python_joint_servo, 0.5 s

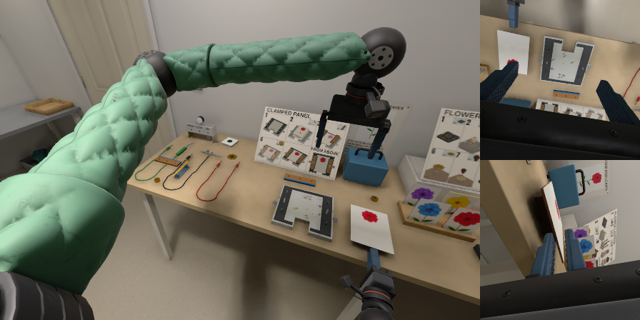R joints -13 19 -18 126 134 30 -34, 640 -197 36, 100 2 1, -1 0 100, 15. L joints 102 29 -84 112 104 -97 85, 640 -15 394, 0 0 -100, 0 100 0, 110. Torso joints 707. Base. Head 25 35. Camera 139 37 663, 74 35 -58, 42 -91 0
right.servo_j([-0.232, 0.338, -0.311, 2.206, 2.345, 0.521, -0.596])
right.gripper.move(0.015)
left.servo_j([1.772, 0.509, -1.466, 1.963, 1.808, -1.689, 1.477])
left.gripper.move(0.110)
torso.move(0.707)
base.move(0.000, 0.000, 0.000)
head.move(0.437, 0.612)

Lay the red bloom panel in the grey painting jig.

right.servo_j([-0.165, 0.334, -0.316, 2.140, 2.368, 0.516, -0.597])
